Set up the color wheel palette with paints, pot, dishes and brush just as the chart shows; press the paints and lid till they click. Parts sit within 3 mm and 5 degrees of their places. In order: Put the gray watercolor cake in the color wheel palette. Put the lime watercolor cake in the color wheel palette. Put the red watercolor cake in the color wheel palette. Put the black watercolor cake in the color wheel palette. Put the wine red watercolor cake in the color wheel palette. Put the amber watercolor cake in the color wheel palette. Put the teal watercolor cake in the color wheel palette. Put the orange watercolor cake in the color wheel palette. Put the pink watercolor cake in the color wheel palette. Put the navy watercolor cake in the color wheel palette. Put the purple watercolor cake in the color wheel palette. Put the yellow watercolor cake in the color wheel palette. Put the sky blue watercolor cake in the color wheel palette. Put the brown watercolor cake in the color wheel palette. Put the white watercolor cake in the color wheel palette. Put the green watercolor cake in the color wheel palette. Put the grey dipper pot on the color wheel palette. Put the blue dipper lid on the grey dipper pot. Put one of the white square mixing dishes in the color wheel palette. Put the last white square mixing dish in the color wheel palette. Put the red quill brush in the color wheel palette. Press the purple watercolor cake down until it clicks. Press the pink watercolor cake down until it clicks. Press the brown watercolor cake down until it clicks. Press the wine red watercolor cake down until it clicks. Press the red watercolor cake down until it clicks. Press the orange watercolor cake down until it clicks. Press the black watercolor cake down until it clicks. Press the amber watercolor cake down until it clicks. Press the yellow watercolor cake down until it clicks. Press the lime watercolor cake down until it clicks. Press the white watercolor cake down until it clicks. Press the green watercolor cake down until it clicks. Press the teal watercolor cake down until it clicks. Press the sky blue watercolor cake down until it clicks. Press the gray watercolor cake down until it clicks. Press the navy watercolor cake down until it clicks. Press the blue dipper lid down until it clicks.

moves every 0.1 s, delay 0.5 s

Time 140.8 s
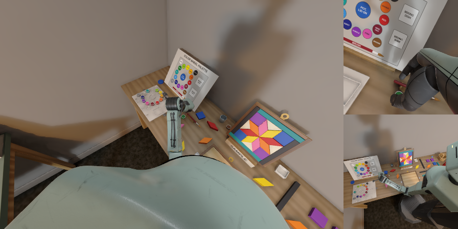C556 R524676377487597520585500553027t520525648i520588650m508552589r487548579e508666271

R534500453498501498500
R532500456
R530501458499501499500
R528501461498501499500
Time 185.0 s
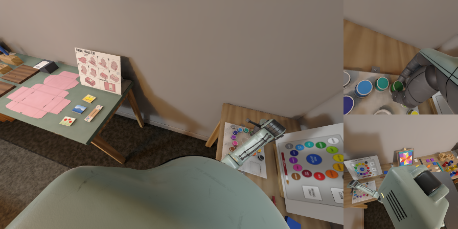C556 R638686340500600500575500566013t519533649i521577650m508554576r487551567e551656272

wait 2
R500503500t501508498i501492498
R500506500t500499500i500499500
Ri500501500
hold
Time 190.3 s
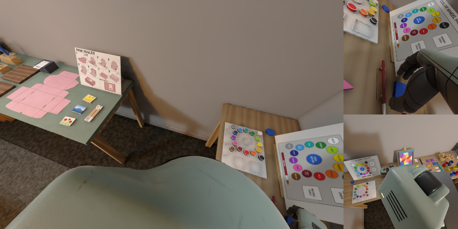C556 R629676222512598486579499562061t520517648i531596650m508597649r487548579e535665232

R527501473498504498500
R517503484
R508505492499502499500
R503504497499501499500
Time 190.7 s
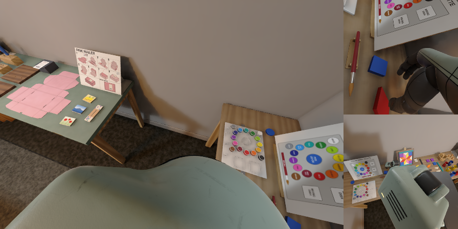C556 R642677202513597482582500557062t520516648i531597650m508597650r487548579e545661225

hold
hold
hold
R501507500t500504500i500496500m500497500
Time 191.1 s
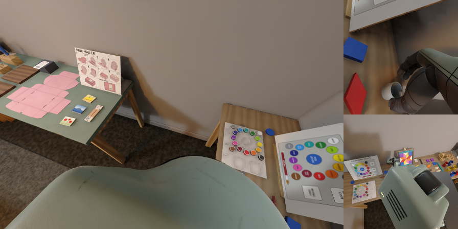C556 R653678189513597479585500552062t520516648i531597650m508597650r487548580e553655219

R502515499t500505500i500495500m500495500
R502517498t500505500i500495500
R502514497t500504500i500495500m500495500
R501511497t500504500i500495500m500496500
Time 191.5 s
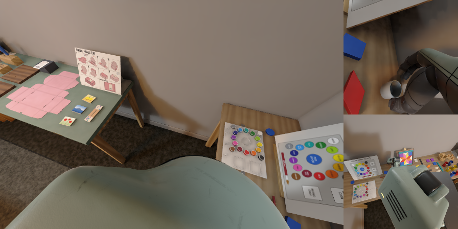C556 R654679189513597478586500552062t520516648i531597650m508597650r487548580e553655219

R501507498i500495500m500496500
Rt499503500i500495500m500496500
R500500500t499503500i500495500m500496500
Rt500503500i500495500m500496500
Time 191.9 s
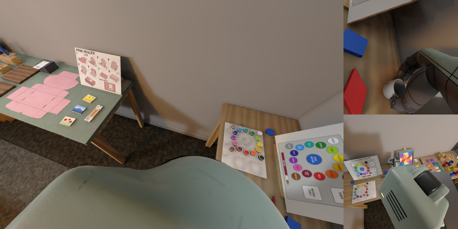C556 R654684188513597478585500552053t520520648i531592650m508593649r487548580e552656219

Rt500499500i500499500m500496500
Rm500496500
Rm500499500
R500499501t501512499i499494499m500497499r500500499
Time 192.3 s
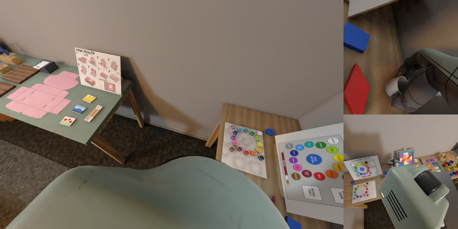C556 R655687187513597478586500552044t520524648i531586650m508588649r487548580e552656219

R500492501t502523496i499489498m500493498r500500496
R498483502t503530493i498485497m500488496
R493476507500499500500t502527493i498485496r500500496
R486474516500498500500t502528492i498483495m499486495r500500497
R476478528500498500500r500500497
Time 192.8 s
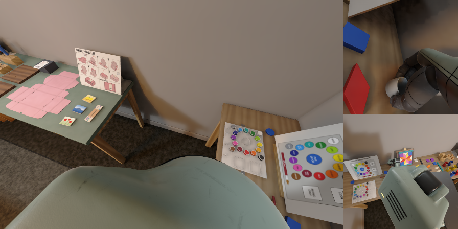C556 R655687187513597478586500552042t519523648i531584650m508583650r487548579e552656219

R468485539500497501500r500501497
R465493548500496501500i498484496r500501497
R465498554500497501500
R468501557500498501500r500501497
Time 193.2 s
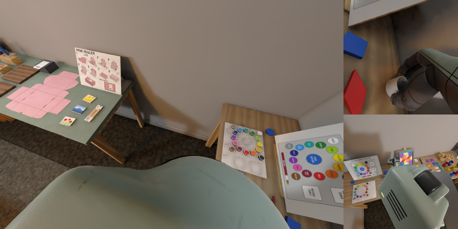C556 R652678191514597478585499553037t519527649i531582650m508583650r487549574e551657220

R473501560501498501500
R478501562
R483501563501499501500t504528492r500501498
R488501564
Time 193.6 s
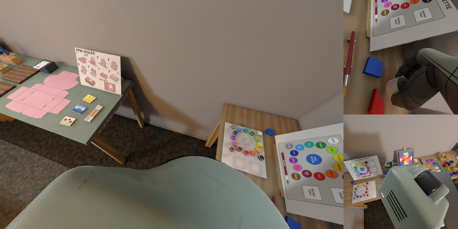C556 R638673211515596478582500557037t519527648i531582650m507582649r487549571e540663230

R492501565501498500500
R494500565501497500500
R495500565501497500500
R496500565501496500500
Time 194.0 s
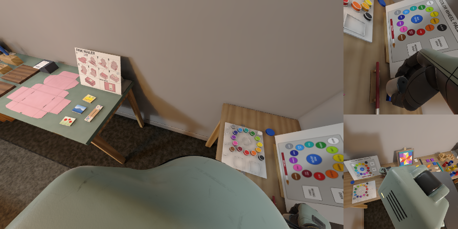C556 R628673238515596478581500558037t519527648i531582650m507582649r487551568e529667240

R496500564501496500500
R496500565501497500500
R497500565501497500500
R497501565501497500500
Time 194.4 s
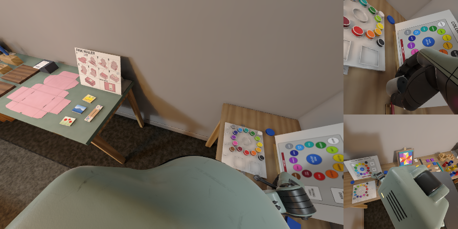C556 R625674267516596479580500561037t519527648i531582650m507582649r487551567e527668246

R497501564
R498504558
R499509550501499500500
R500514536
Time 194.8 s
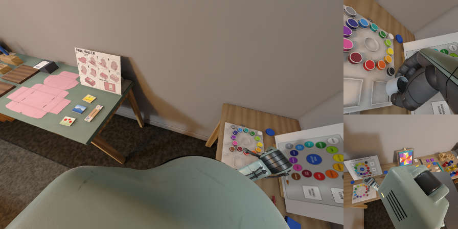C556 R624674296517596479577501564037t519527648i531582650m507582649r487551567e531666254

R500516522
R500514510
R501509502
R501504499
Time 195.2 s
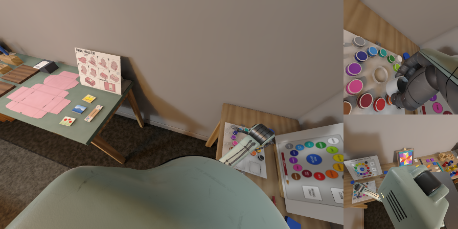C556 R623676321517596480576501565037t519527648i531582650m507582649r487551567e535663264

hold
R500500500
hold
R500501500
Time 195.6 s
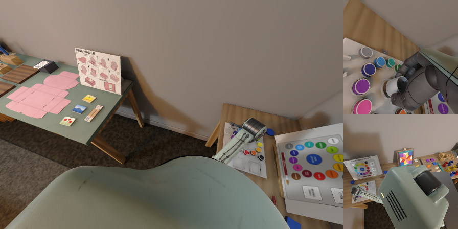C556 R623681327517597480575500566037t519527648i531582650m507582649r487551567e535663266

R500504500
R499507500t502528492i498483495r500501500
R499507500
R500505500
R500503500
R500502500
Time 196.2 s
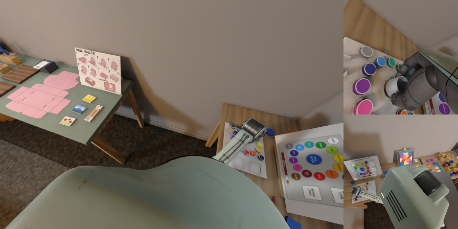C556 R623682327517597480575500566037t519527648i531582650m507582649r487551567e535663266

hold
hold
Rt502514497i498492498m500493498
Rt501500500i500500501m500499500
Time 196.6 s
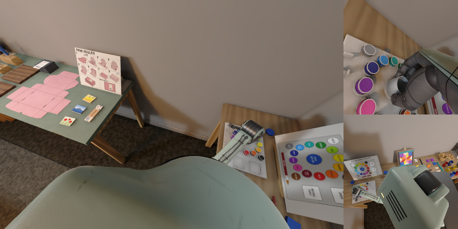C556 R623685327517597480575500566036t519527648i532582650m507582649r487552567e534664265

Rt500499500i500501500m500501500
hold
Ri500501500m500501500
Rt500500499i500501500m500501500
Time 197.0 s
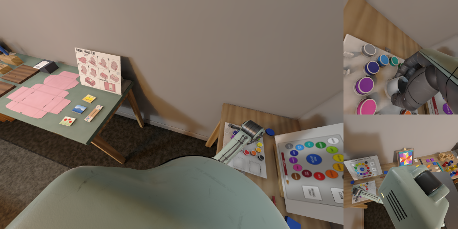C556 R623685327517597481575500566036t518527648i532582650m507582649r487552567e534664265

Rt500496500i500505500m500505500r500500501
Rt501492500i499511499m500510500r500498505
Rt501490500i499512499m500512500r500499506
Rt501492500i499510500m501510500r500499506
Rt500496500i500505500r500499506
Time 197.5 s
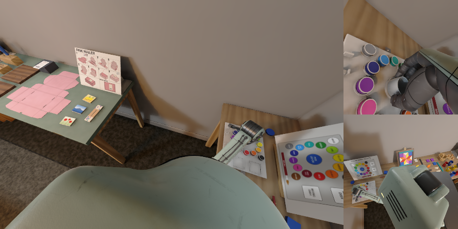C556 R623685327517597480575500566041t518524648i532584651m507584650r487552567e533664265

Rr500498505
Rr500498505
hold
R500496500
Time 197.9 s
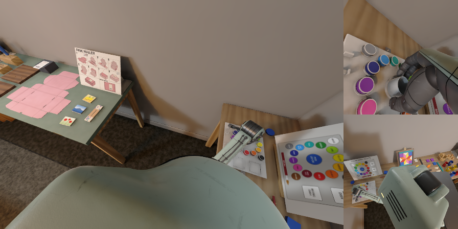C556 R623685327517597480575500566063t519515648i531596650m508597650r487551573e533664265

R500489500
R502481501500499500500
R505476501501498501500
R514478504501496502500
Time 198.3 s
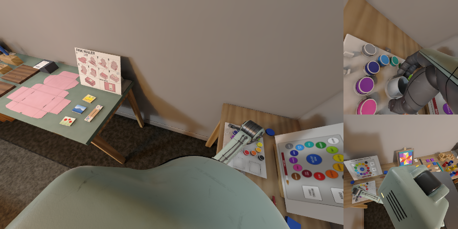C556 R623685327517597480575500566066t519513648i531598650m508599650r487548579e533664265

R527485507502493502500
R539491511503491503500
R549495515504489505500
R551497516505489505500
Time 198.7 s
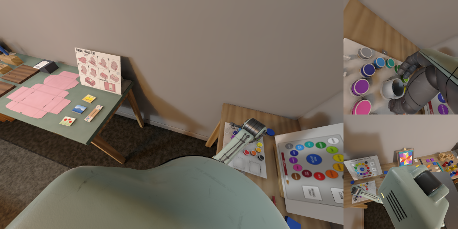C556 R624678328517597481574500567066t519513648i531599650m508599650r487548580e537662267

R547499514505491505500
R542500513505492505500
R537502512505493504500
R531506511504495504500
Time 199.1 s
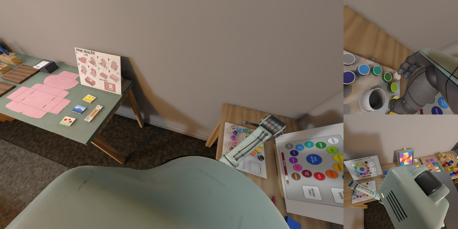C556 R637673332515598486566501575066t519513648i531599650m508599650r487548580e547658271

R528509510504496504500
R526511508504497503500
R521515507503497502500
R516519506502498501500
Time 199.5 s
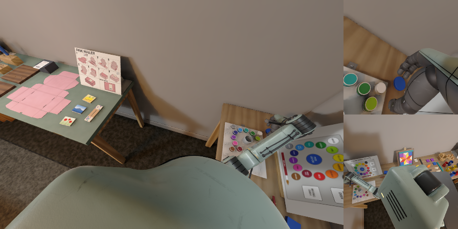C556 R659673339507600494554501584066t519513648i531599650m508599650r487548580e570642276

R509518504501499500500
R503514501
R500508500
hold
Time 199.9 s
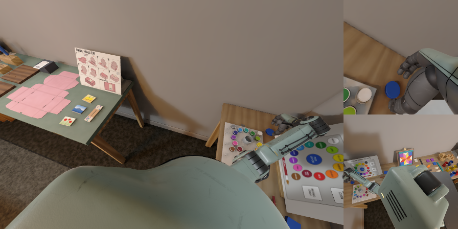C556 R669678343500600499549501587066t519513648i531599650m508599650r487548580e581629278

hold
hold
hold
hold
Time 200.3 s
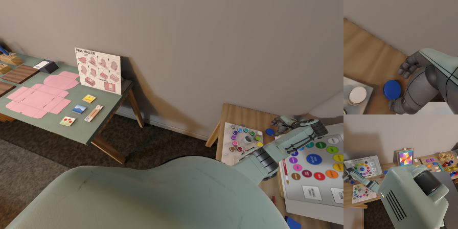C556 R672684343500600500548500588066t519513648i531599650m508599650r487548580e584626279

R499500501
hold
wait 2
R500510499t500504500i500496500m500497500
R500519499t500506500i500495500m500495500
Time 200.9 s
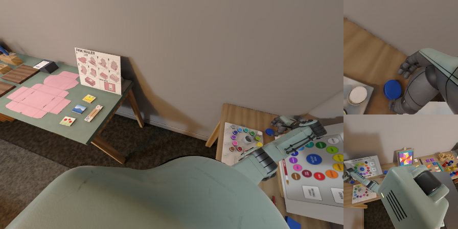C556 R672684344500600500548500588066t519513648i531599650m508599650r487548580e583627279

R500517499i500495500
R500509500t500504500i500495500m500495500
Rt500504500i500495500m500495500
Ri500495500m500495500
Rt500504500i500495500m500495500
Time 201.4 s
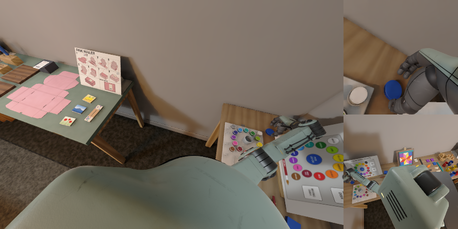C556 R672686344500600500548500588065t519514648i531598650m508598650r487548580e583627279

Rt500504500i500495500m500495500
Ri500495500m500495500
R500502500t501500500i499500500m500499500
Rt501504500i499499500m500499500r500500499
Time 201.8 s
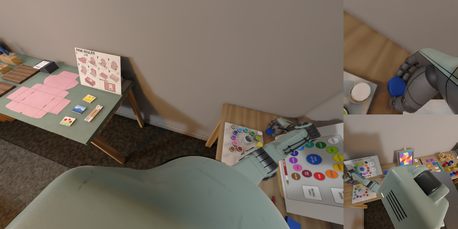C556 R672691344500600500548500588052t519520648i531591650m508591650r487548580e584626279

Rt501509499i499498499m500497499r500500497
R500500500t501510499i500496500r500500496
R500493500t501511498i500495499m500495498
R498484500t500510499r500500497
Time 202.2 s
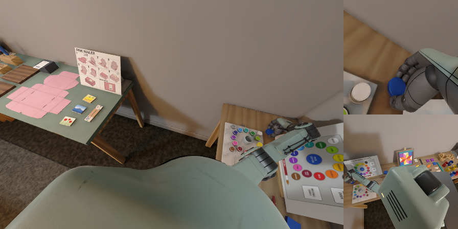C556 R672691344500600500548500588047t519521649i531587650m508587650r487548580e584626279

R491477497500499500500r500500497
R483474494500498500500
R476478491500497501500r500501497
R469485489500497501500
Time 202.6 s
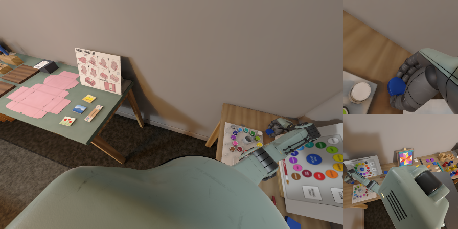C556 R672690344500600500548500588046t520522649i531587650m508587650r487548576e584626279

R466489488500497501500r500501497
R461492487500496501500
R455495484499495501500r500501497
R452498483499494501500
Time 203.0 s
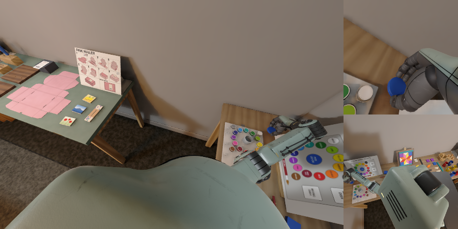C556 R665679341501600500546499589046t519522649i531587650m508586649r487549573e578634276

R450499483500494501500
R450500483499495502500r500502499
R459500485499496502500
R470500489499496502500
